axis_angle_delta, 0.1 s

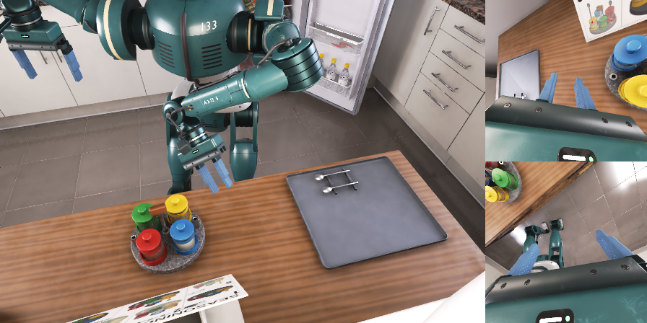R 298 -292 376, 0 0 -100, 0 -100 0, 110. L 430 129 166, 45 51 -73, 5 -83 -56, 34. Base. Camera 908 258 785, -67 -10 -73, -13 99 -2

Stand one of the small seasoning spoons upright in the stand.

right position: 0.0 0.0 0.0
left position: -2.4 4.9 -1.8; rotation: 0.40 0.84 -0.36 14.6
base: 0.0 0.0 0.0
